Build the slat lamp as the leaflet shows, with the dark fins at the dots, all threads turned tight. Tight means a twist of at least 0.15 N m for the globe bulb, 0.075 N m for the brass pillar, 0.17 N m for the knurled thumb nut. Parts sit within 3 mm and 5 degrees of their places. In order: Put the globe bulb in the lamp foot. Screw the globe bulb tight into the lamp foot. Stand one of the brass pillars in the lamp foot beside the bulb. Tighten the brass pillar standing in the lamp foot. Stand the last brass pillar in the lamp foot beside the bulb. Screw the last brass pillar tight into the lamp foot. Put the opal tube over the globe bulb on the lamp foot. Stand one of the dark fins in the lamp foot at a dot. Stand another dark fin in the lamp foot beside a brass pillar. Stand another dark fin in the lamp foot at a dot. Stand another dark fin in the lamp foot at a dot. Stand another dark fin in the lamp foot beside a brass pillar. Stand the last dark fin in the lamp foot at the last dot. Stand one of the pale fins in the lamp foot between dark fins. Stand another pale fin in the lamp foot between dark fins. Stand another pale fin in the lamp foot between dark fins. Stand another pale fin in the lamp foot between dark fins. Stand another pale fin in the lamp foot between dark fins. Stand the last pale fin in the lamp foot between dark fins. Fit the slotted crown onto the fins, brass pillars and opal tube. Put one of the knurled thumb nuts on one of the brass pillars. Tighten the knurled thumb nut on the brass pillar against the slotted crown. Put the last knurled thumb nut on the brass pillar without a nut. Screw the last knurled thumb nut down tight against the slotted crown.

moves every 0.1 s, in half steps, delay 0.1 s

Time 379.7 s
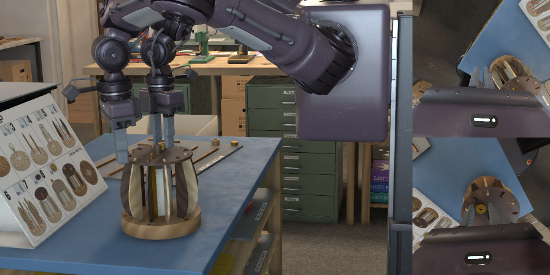C513 R474595636500600500574500433033e521500689 L457588579503600506468496595008e495503514

R502498501500390500500e508474479
R502498501500388500500
R502498501500388500500
R502498501500390500500e510476476
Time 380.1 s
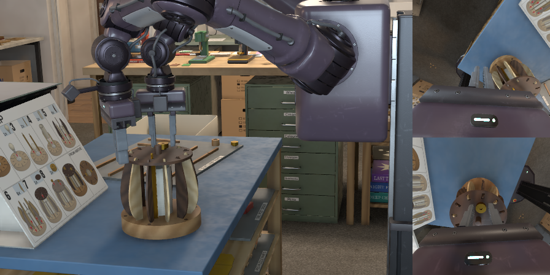C513 R474595636500600500599500512033e523493685 L457588579503600506468496595008e495503514

R502500501500390500500
R504498501500388500500e511474474
R504498501498388501500e506486484
R502498501499390502500e501496496
